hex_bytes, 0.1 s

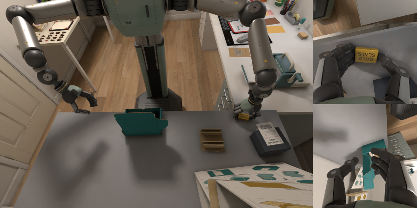R -420 652 449, 47 86 -19, 36 1 93, 30, tips 0 -25 145, 23 23 146, 0 23 146, -23 23 146. L 407 829 452, -2 100 0, 95 2 -33, 61, tips 0 44 145, 23 -36 147, 0 -35 147, -23 -35 147. Base. Camera 1666, -9 82 56, 99 11 0

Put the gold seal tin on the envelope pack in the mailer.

800800800800800800C138008008008008008008008008008008008008008008008008008009F38007D17FF8007DC8008007DE8008007EA801800800800
